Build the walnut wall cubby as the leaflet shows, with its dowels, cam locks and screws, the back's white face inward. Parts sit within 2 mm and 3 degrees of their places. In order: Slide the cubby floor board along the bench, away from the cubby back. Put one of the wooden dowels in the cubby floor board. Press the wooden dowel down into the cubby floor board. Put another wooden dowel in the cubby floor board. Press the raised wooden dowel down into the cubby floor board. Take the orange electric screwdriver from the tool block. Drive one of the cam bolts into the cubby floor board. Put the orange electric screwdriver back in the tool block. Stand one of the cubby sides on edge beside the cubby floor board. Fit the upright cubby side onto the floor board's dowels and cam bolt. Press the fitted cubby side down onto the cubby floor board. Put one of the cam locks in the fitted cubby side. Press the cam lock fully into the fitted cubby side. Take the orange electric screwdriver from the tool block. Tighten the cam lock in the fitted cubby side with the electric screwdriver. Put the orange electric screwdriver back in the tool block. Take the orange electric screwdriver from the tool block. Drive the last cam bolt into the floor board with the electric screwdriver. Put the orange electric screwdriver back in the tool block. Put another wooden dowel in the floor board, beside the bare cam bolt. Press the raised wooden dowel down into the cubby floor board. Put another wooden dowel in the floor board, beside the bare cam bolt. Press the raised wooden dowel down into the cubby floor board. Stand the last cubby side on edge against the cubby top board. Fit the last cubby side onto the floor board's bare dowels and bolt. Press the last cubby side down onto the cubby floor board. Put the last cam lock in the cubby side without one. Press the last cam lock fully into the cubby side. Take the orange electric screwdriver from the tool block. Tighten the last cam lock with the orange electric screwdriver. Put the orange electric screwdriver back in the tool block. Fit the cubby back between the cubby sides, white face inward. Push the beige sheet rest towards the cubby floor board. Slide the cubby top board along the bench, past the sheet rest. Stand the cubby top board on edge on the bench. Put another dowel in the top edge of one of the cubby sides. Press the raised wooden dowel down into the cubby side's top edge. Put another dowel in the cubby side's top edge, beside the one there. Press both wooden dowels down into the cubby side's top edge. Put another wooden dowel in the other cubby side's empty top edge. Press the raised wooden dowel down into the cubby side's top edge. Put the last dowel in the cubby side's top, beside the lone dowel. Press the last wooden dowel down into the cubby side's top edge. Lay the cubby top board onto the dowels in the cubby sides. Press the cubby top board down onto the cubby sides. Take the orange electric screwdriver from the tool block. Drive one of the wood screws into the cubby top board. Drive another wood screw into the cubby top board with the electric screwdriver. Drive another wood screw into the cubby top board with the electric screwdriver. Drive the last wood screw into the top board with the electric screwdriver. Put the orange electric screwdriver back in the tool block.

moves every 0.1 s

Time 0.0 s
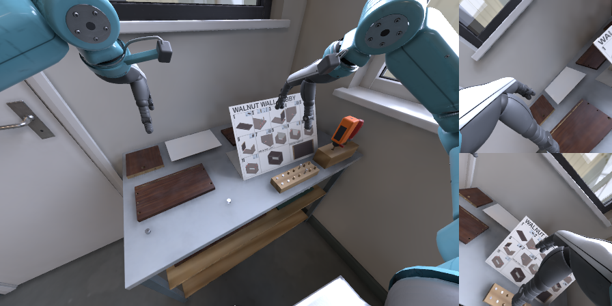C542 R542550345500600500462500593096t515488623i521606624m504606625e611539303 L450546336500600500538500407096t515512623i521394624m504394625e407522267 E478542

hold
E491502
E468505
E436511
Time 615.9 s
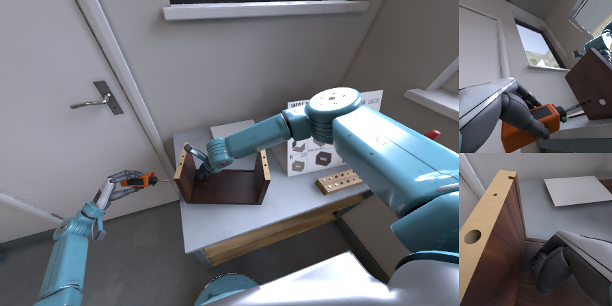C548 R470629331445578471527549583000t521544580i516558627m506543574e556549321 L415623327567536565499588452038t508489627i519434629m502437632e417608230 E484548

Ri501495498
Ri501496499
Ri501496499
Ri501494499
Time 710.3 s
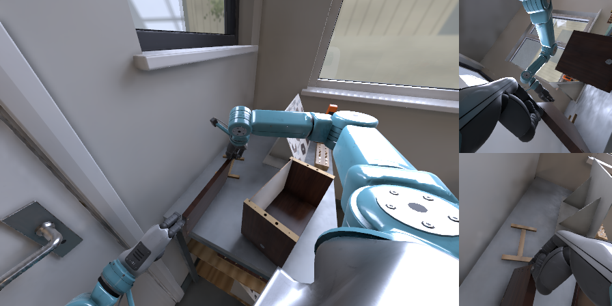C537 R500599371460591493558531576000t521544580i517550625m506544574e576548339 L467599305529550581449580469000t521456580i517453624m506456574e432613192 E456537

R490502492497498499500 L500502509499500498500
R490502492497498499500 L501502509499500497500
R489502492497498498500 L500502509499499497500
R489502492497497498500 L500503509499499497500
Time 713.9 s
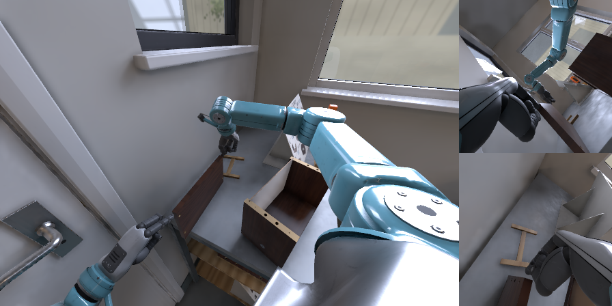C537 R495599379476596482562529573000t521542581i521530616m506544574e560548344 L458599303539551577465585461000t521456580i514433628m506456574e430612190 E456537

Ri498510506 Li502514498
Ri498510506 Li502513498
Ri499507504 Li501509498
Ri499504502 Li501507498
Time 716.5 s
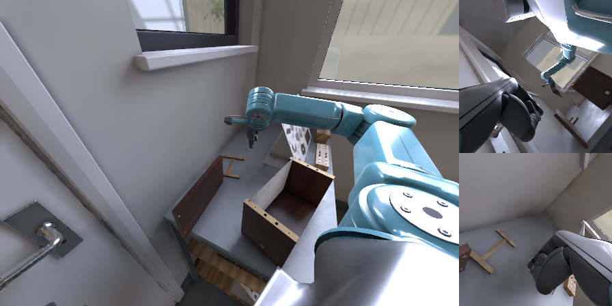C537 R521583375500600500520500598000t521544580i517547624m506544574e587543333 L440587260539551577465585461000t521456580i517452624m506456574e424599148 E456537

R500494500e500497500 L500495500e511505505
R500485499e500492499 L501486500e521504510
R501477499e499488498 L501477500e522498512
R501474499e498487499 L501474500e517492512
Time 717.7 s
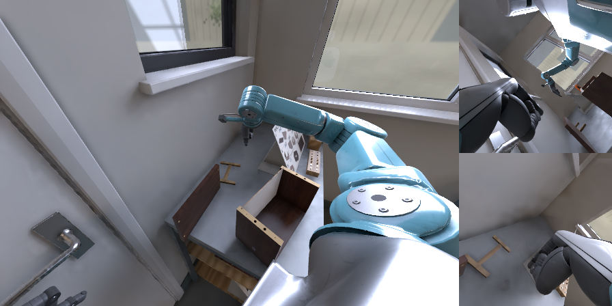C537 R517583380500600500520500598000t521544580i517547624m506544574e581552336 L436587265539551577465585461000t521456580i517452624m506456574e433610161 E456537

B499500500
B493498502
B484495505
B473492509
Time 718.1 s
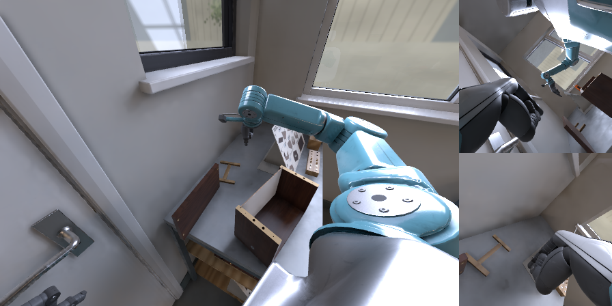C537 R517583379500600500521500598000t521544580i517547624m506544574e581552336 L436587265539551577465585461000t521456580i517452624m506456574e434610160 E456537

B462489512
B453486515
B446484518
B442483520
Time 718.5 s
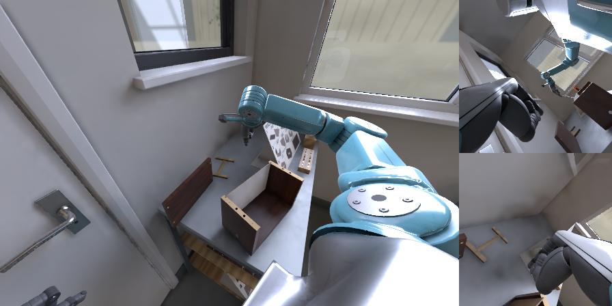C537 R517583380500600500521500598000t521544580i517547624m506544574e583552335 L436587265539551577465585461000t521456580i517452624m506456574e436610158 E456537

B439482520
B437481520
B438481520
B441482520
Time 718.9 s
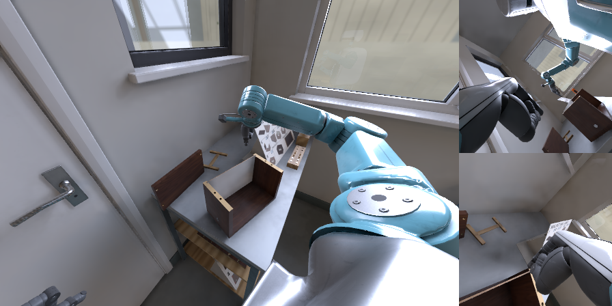C537 R517583380500600500521500598000t521544580i517547624m506544574e580552336 L436587265538551577465585461000t521456580i517452624m506456574e433610161 E456537

B446483518
B452486516
B460488513
B470491510
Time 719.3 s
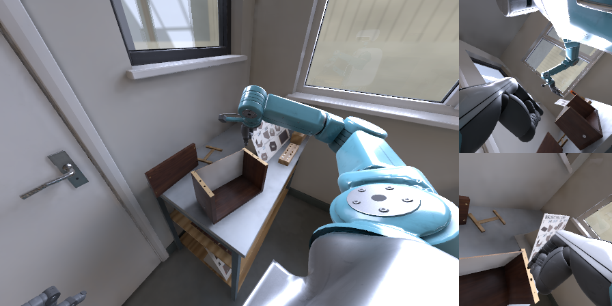C537 R516583380500600500520500598000t521544580i517547624m506544574e580552337 L436587265538551577465585461000t521456580i517452624m506456574e433610161 E456537

B481494507
B491498503
B497496501
B498488503
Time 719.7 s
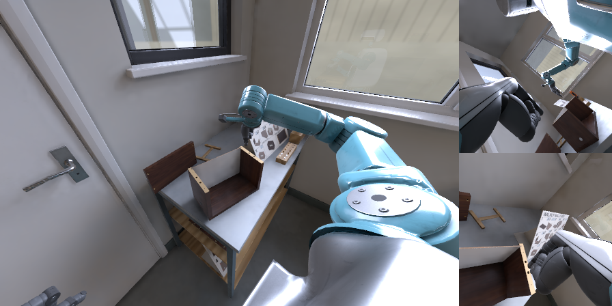C537 R517583380500600500520500598000t521544580i517547624m506544574e581552337 L436587265538551577465585461000t521456580i517452624m506456574e433610161 E456537

B496477507
B493466510
B491457512
B489450514
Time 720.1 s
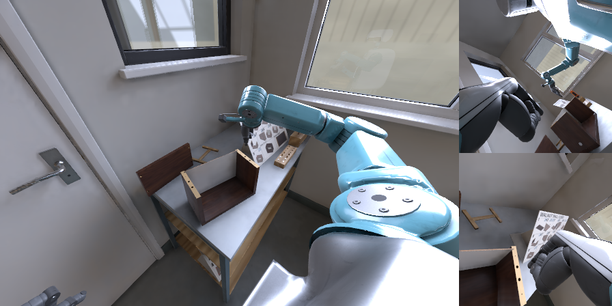C537 R517583380500600500521500598000t521544580i517547624m506544574e581552336 L436587265539551577465585461000t521456580i517452624m506456574e433610161 E456537

B488444515
B488438517
B488435518
B487434518
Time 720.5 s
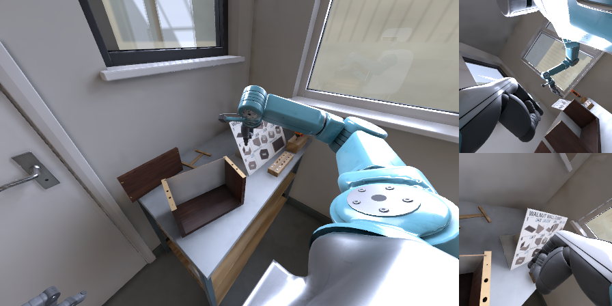C537 R517583380500600500521500598000t521544580i517547624m506544574e583552339 L436587265539551577465585461000t521456580i517452624m506456574e436610162 E456537

B487435518
B488437518
B488441517
B489446515
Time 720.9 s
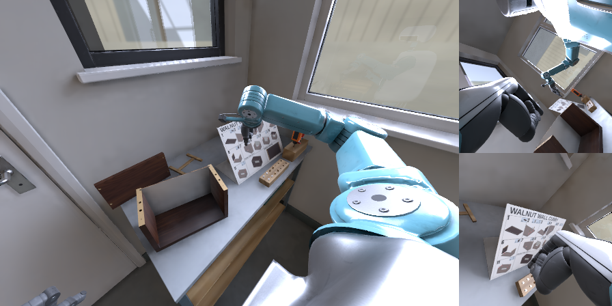C537 R517583380500600500521500598000t521544580i517547624m506544574e582552338 L436587265538551577465585461000t521456580i517452624m506456574e436610162 E456537

B491453513
B493461511
B494470509
B496480506
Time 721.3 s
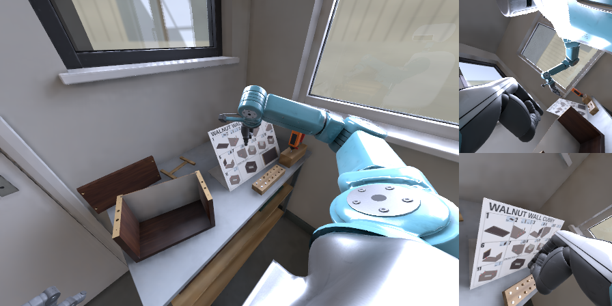C537 R517584379500600500520500598000t521544580i517547624m506544574e580552336 L436587265538551577465585461000t521456580i517452624m506456574e433610160 E456537

B498490503
hold
hold
hold
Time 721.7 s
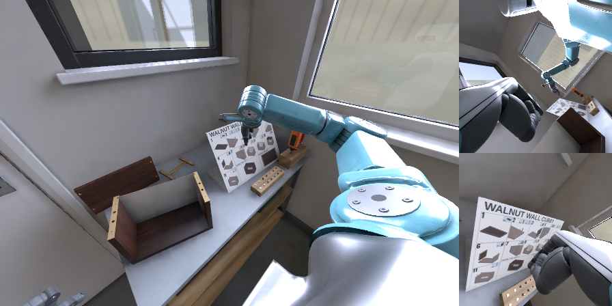C537 R517583380500600500520500598000t521544580i517547624m506544574e581552336 L436587265539551577465585461000t521456580i517452624m506456574e433610161 E456537

hold
hold
hold
hold
Rt500500504i499505502
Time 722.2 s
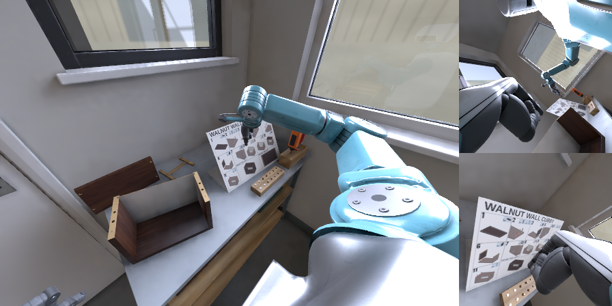C537 R517583380500600500521500598000t521544581i517548624m506544574e581552336 L436587265539551577465585461000t521456580i517452624m506456574e433610161 E456537

Rt499496522i498522504
Rt496476540i497541503
Rt495453537i499550498
Rt496451520i500539495
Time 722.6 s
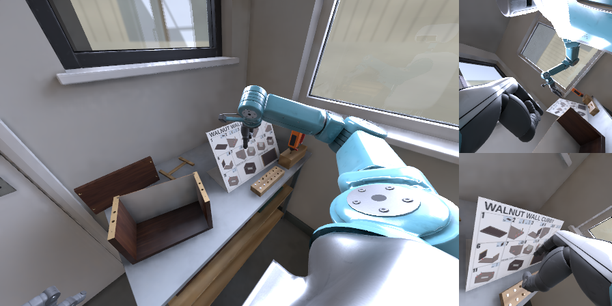C537 R517583380500600500520500598040t517512624i515592627m506544574e581552336 L436587265539551577465585461000t521456580i517452624m506456574e433610161 E456537

Rt498466503
Rt499484498
hold
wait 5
R501501500t500502501i500499501 L499499499
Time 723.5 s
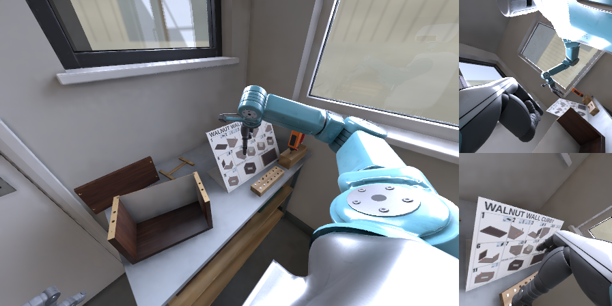C537 R517583380500600500520500598070t515488623i515603625m506544574e581552336 L436587265539551577465585461000t521456580i517452624m506456574e433610161 E456537

R506508500t500511502i500494501 L495496495
R513517499t500516501i500488500 L491492491
R521528498i500488500 L484486484
R528536498t500509500i500489500 L479481479
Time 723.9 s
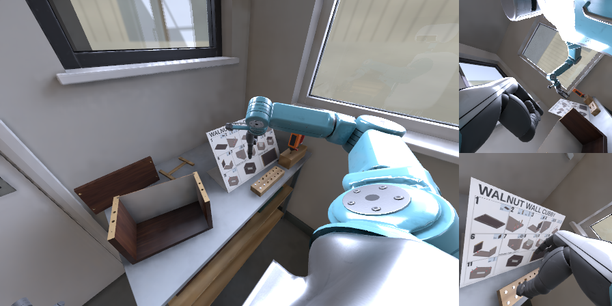C537 R523592379500600500521500598048t515504624i515589625m506544574e587549333 L431583260538551577465585461000t521456580i517452624m506456574e431608158 E456537

R531541498t500510500i500488500 L477480477
R532542499t500514500i500488500 L478481479
R533543499i500489500 L482485484
R533543498t500510500i500488500 L488490489
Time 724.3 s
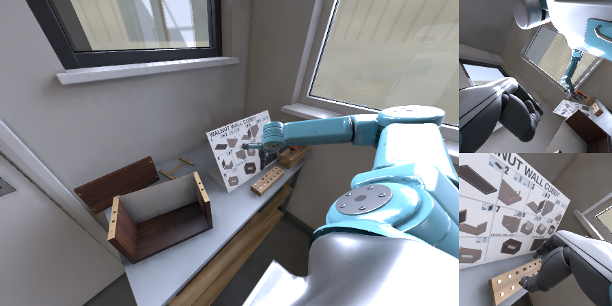C537 R535608379500600500520500598029t515516625i515577625m506544574e595540326 L423576252538551577465585461000t521456580i517452624m506456574e427604155 E456537

R531542498t500509500i500488500 L494495495
R527539498t500509500i500489500
R519533499t500510500i500494500
R510527500t501505499i501494499 L500500500
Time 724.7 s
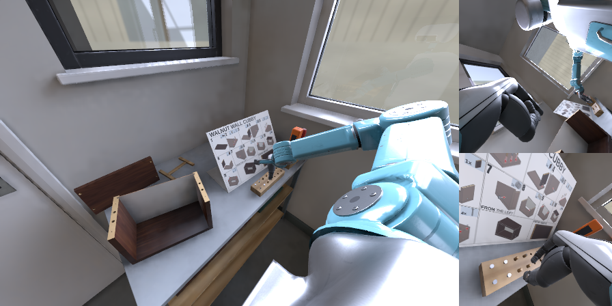C537 R547626378500600500520500598010t515528625i515563626m506544574e597538324 L422575251539551577465585461000t521456580i517452624m506456574e426604154 E456537

R503519500t502520493i504478492m500500498
R501511500t500502500i499500500m500500501
R500504500t501510497i501492497m500500499
Rt499492503i497511503m500500501
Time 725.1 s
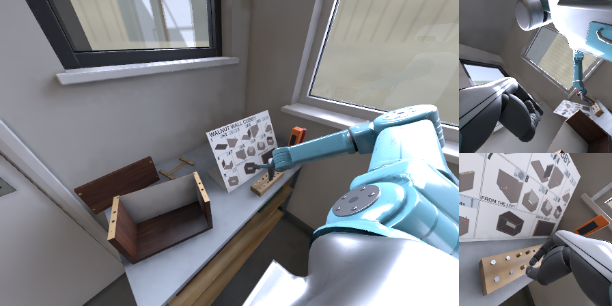C537 R547630378500600500521500598000t516536623i517555623m506544574e596541325 L422575251539551577465585461000t521456580i517452624m506456574e426604154 E456537

Rt499495502
hold
hold
R498505501
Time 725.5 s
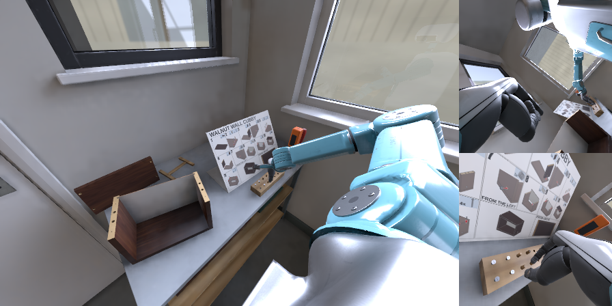C537 R547630378500600500520500598007t515531625i515562625m506544574e596541325 L422575251539551577465585461000t521456580i517452624m506456574e426604154 E456537

R497510503
R498511503
R499510502
R499509500
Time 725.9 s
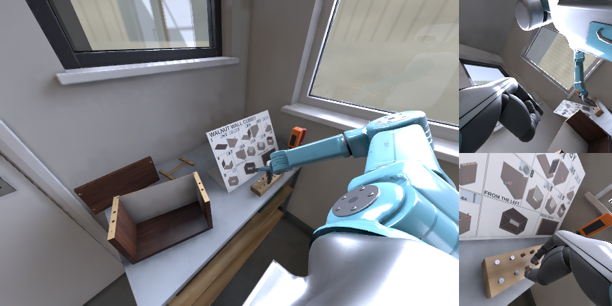C537 R546635379500600500520500598007t515531625i515562625m506544574e595544327 L422575251539551577465585461000t521456580i517452624m506456574e426604154 E456537

R500508500
R500505500
hold
hold
hold
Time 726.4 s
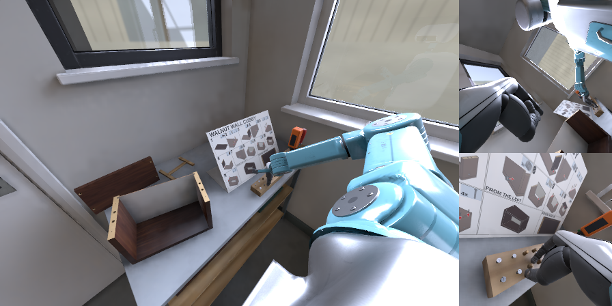C537 R546636379500600500520500598007t515531625i515562625m506544574e594546327 L422575251539551577465585461000t521456580i517452624m506456574e426604154 E456537

hold
hold
hold
hold
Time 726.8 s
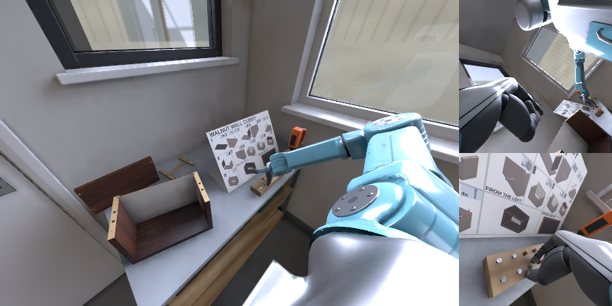C537 R546636379500600500520500598007t515531625i515562625m506544574e594546327 L422575251539551577465585461000t521456580i517452624m506456574e426604154 E456537

hold
hold
hold
hold
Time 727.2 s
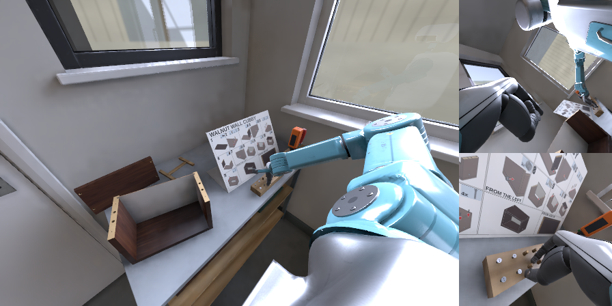C537 R546636379500600500520500598007t515531625i515562625m506544574e594546327 L422575251539551577465585461000t521456580i517452624m506456574e426604154 E456537

hold
hold
hold
hold
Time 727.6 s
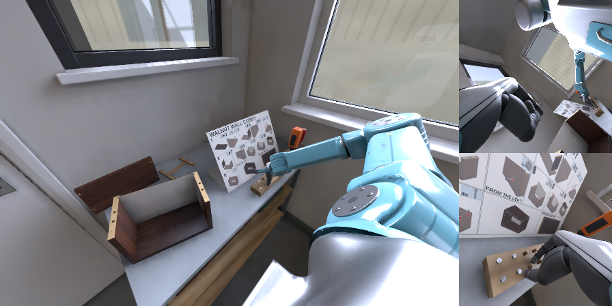C537 R546636379500600500520500598007t515531625i515562625m506544574e594546327 L422575251539551577465585461000t521456580i517452624m506456574e426604154 E456537

hold
hold
hold
hold
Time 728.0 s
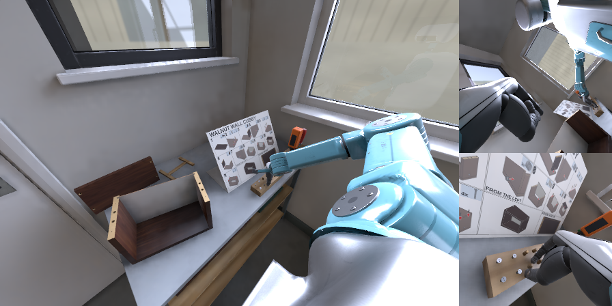C537 R546636379500600500520500598007t515531625i515562625m506544574e594546327 L422575251539551577465585461000t521456580i517452624m506456574e426604154 E456537

hold
hold
hold
hold
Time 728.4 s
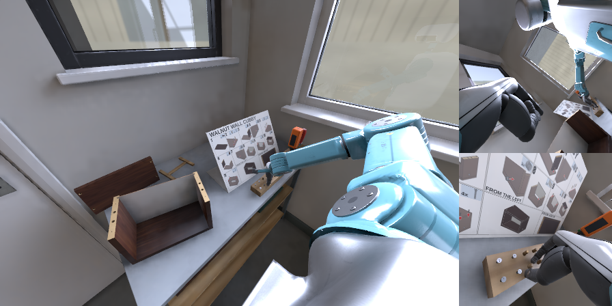C537 R546636379500600500520500598007t515531625i515562625m506544574e594546327 L422575251539551577465585461000t521456580i517452624m506456574e426604154 E456537

Rt500502500
Rt500506500i500496500
hold
Rt500506500i500495500
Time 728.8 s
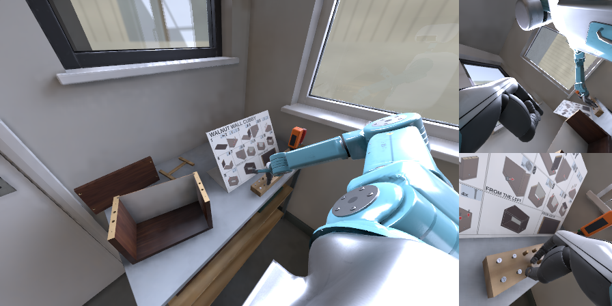C537 R546636379500600500520500598001t515535625i516559625m506544574e594546327 L422575251539551577465585461000t521456580i517452624m506456574e426604154 E456537

Rt500505500i500495500
Rt500505500i500495500
Rt501504498i501497498
Rt501508497i501493497m500500497
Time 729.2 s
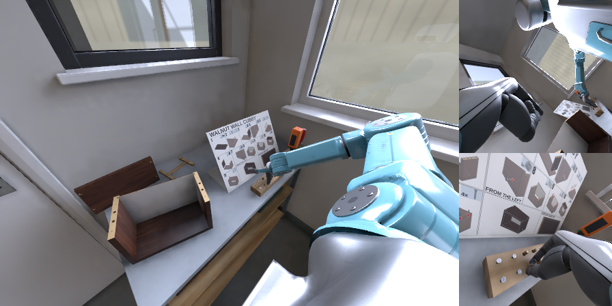C537 R546636379500600500521500598000t515538625i516557626m506544574e594546327 L422575251539551577465585461000t521456580i517452624m506456574e426604154 E456537

Rt501512495i502489495
Rm500500497
Rm500500497
Rm500500497
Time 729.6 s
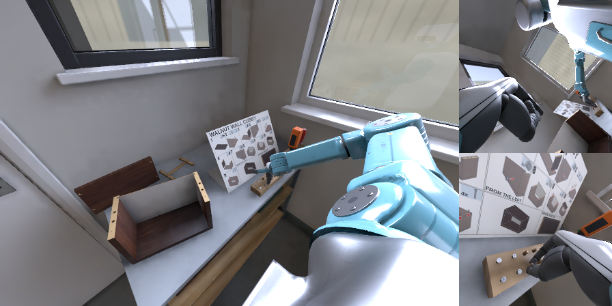C537 R546636379500600500521500598000t515539624i516557625m507544570e594546327 L422575251539551577465585461000t521456580i517452624m506456574e426604154 E456537

Rm500500497
Rt500506498i501494498m500500497
Rt502511496i502494498
hold
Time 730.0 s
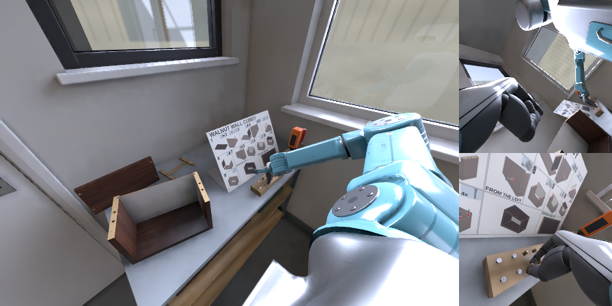C537 R546636379500600500521500598000t515539624i516557625m507544567e594546327 L422575251539551577465585461000t521456580i517452624m506456574e426604154 E456537

hold
hold
hold
hold
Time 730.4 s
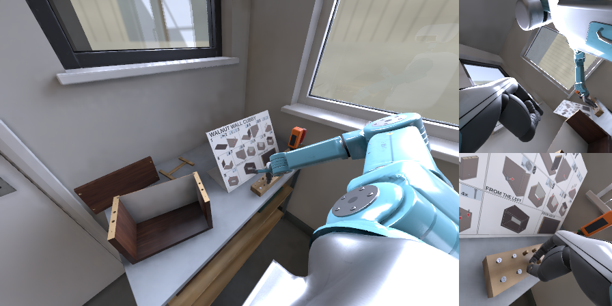C537 R546636379500600500521500598000t515540624i517558625m507544566e594546327 L422575251539551577465585461000t521456580i517452624m506456574e426604154 E456537

hold
hold
hold
R500494500
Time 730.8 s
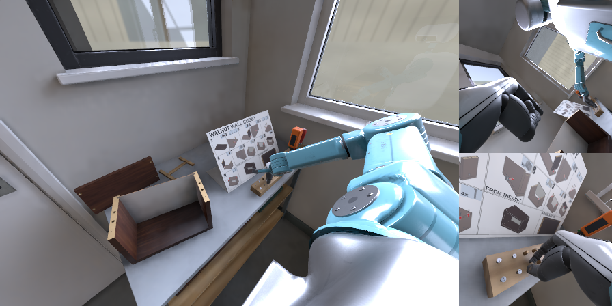C537 R546636379500600500521500598000t515540623i517558625m507544566e594546327 L422575251539551577465585461000t521456580i517452624m506456574e426604154 E456537

R500489500
R500486500
R500488500
R500493500
